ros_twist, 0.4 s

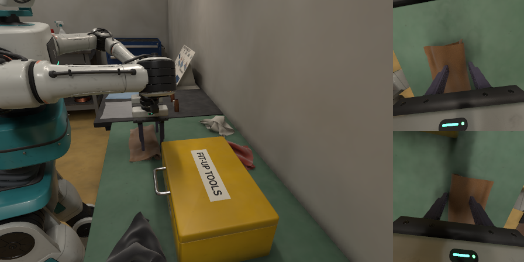R 409 17 27, 0 0 -100, -98 21 0, 63. L 435 159 27, 0 0 -100, 98 -21 0, 58. Base. Camera 215 -765 511, 40 79 -46, 90 -43 3

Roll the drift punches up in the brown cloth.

right_twist: {linear: {x: 0.002, y: 0.001, z: -0.024}, angular: {x: 0.00, y: 0.00, z: 0.00}}
right_gripper: {position: 0.063}
left_twist: {linear: {x: 0.000, y: 0.001, z: -0.024}, angular: {x: 0.00, y: 0.00, z: 0.00}}
left_gripper: {position: 0.058}
cmd_vel: {linear: {x: 0.000, y: 0.000}, angular: {z: 0.000}}
